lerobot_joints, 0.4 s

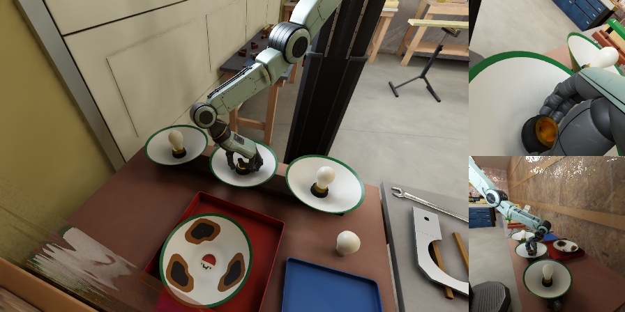R joints 40 39 31 21 -101 -146, 485 -264 882, 1 1 -100, -25 97 0, 53, tips 20 20 149, 30 92 150, 8 92 150, -14 49 80. Torso joints 843. Base. Camera 1023 -114 1460, -69 -23 -69, -32 95 -1
{"j1.pos": 40.0, "j2.pos": 38.6, "j3.pos": 31.3, "j4.pos": 21.5, "j5.pos": -100.5, "j6.pos": -146.5, "grip.pos": 46, "thumb_x.pos": 19.6, "thumb_y.pos": 19.7, "thumb_z.pos": 148.7, "index_x.pos": 30.3, "index_y.pos": 91.9, "index_z.pos": 149.9, "middle_x.pos": 8.1, "middle_y.pos": 92.4, "middle_z.pos": 150.0, "ring_x.pos": -13.6, "ring_y.pos": 48.7, "ring_z.pos": 79.5, "t1.pos": 842.6, "forward.pos": 0.0, "left.pos": 0.0, "turn_left.pos": 0.0}

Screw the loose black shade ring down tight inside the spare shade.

{"j1.pos": 39.2, "j2.pos": 39.7, "j3.pos": 29.1, "j4.pos": 19.8, "j5.pos": -100.3, "j6.pos": -148.3, "grip.pos": 30, "thumb_x.pos": 19.6, "thumb_y.pos": 26.4, "thumb_z.pos": 148.3, "index_x.pos": 30.9, "index_y.pos": 89.5, "index_z.pos": 149.5, "middle_x.pos": 8.0, "middle_y.pos": 86.0, "middle_z.pos": 150.0, "ring_x.pos": -13.6, "ring_y.pos": 48.7, "ring_z.pos": 79.6, "t1.pos": 842.6, "forward.pos": 0.0, "left.pos": 0.0, "turn_left.pos": 0.0}
